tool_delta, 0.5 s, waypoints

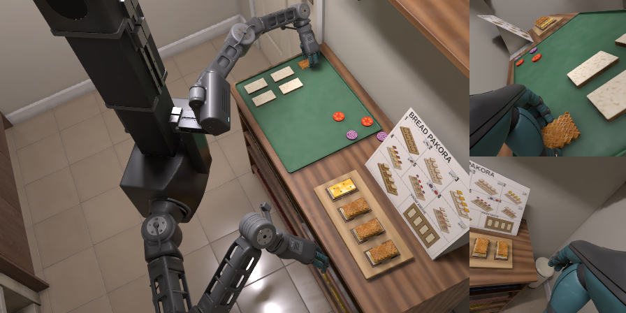R 4 1270 449, 0 100 0, 98 0 -21, 96, tips 15 -12 123, 21 106 124, 4 106 125, -13 107 122. L 99 1584 1459, 0 100 0, -42 0 91, 40, tips 15 -19 124, 24 -73 125, 6 -73 125, -10 -40 64. Base. Camera 2404, -12 84 53, 99 14 0

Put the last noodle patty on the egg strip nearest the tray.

R500500500 L520441455500500500484t501490498i500506499m499506499r500500494 B500500500
